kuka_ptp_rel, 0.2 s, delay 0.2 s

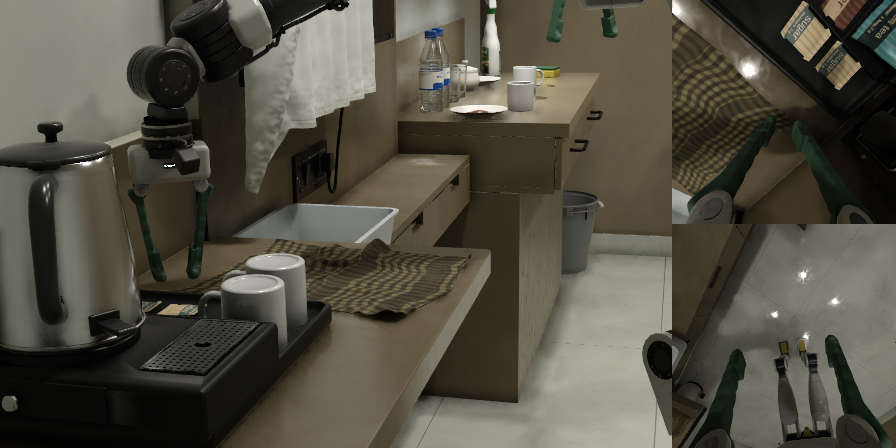R joints 160 -2 -109 94 -67 35 -172, 512 23 1010, 0 0 -100, 0 -100 0, 124. L joints -2 97 -50 35 -8 60 73, 149 999 787, 0 0 -100, 26 97 0, 27. Torso joints 336. Camera -1189 1466 1182, 86 -45 -24, -47 -88 -3

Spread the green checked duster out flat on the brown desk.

R: PTP_REL {A1 -0.01, A2 -0.11, A3 -0.04, A4 -0.15, A5 -0.01, A6 0.05, A7 -0.05}
L: PTP_REL {A1 -2.36, A2 -0.07, A3 1.79, A4 -0.31, A5 0.80, A6 0.23, A7 0.76}
